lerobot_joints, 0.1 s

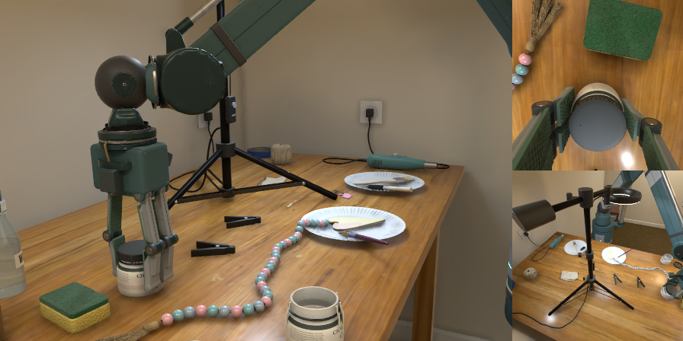R joints -46 45 127 0 90 -44, 700 683 42, 0 0 -100, 100 0 0, 72. Torso joints 73. Camera 168 1242 376, 46 -86 -23, -88 -47 -2
{"j1.pos": -45.5, "j2.pos": 45.3, "j3.pos": 127.5, "j4.pos": 0.0, "j5.pos": 89.8, "j6.pos": -44.2, "grip.pos": 44, "t1.pos": 72.9}

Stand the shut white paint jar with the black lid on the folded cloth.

{"j1.pos": -45.5, "j2.pos": 45.2, "j3.pos": 127.3, "j4.pos": 0.0, "j5.pos": 89.8, "j6.pos": -44.2, "grip.pos": 36, "t1.pos": 72.9}
